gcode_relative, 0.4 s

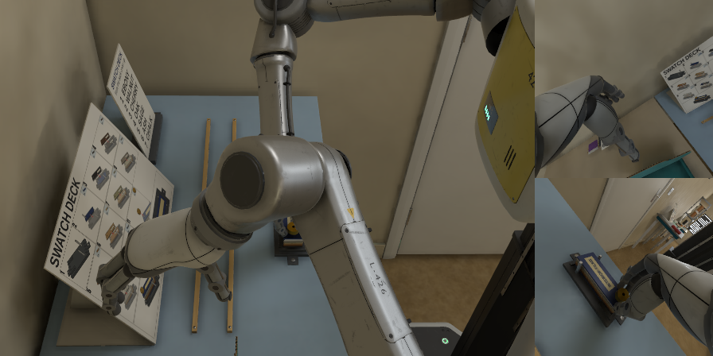R 431 -118 64, -1 1 -100, -92 -40 0, 26, tips 15 29 134, 26 71 136, 7 72 135, -11 44 71. L 617 302 478, 0 0 -100, -100 0 0, 104, tips 9 10 133, 25 -112 135, 6 -113 135, -11 -113 131. Base. Camera 527 689 1076, -3 -69 -73, -100 2 2

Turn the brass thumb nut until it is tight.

T1 G91 G1 X0.2 Y-0.7 Z-0.4 A0.2 B-0.1 C-18.8 S19.9
T1 M100 (thumb) -0.3 1.5 -0.8
T1 M100 (index) -0.7 -2.7 -0.7
T1 M100 (middle) 0.0 -3.0 0.1
T2 G91 G1 X-0.2 Y-0.4 Z0.2
